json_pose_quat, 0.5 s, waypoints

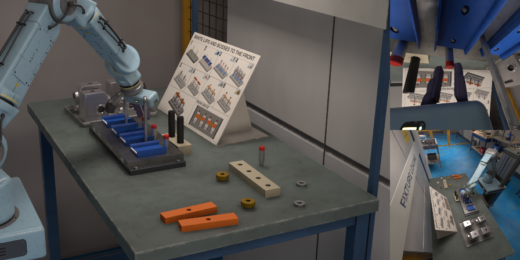R 577 332 89, 34 19 -92, -50 87 0, 22. Base. Camera -53 -1456 707, 39 86 -33, 91 -41 0
{"arm": {"position": [0.577, 0.332, 0.089], "rotation": [0.193, -0.253, 0.947, 0.049], "gripper": 0.022}, "base": [0.000, 0.000, 0.000]}

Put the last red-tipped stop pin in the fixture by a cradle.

{"arm": {"position": [0.614, 0.283, 0.165], "rotation": [0.204, -0.208, 0.956, 0.041], "gripper": 0.028}}
